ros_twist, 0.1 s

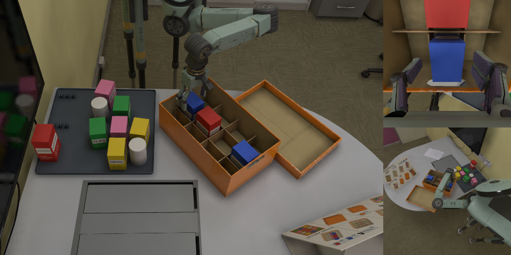R 585 -75 129, 0 0 -100, 30 -95 0, 90. Base. Camera 1389 -469 1098, -55 28 -79, 37 93 6

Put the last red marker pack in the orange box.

twist: {linear: {x: 0.001, y: -0.100, z: 0.110}, angular: {x: -0.12, y: 0.14, z: 0.20}}
gripper: {position: 0.090}
cmd_vel: {linear: {x: 0.000, y: 0.000}, angular: {z: 0.00}}
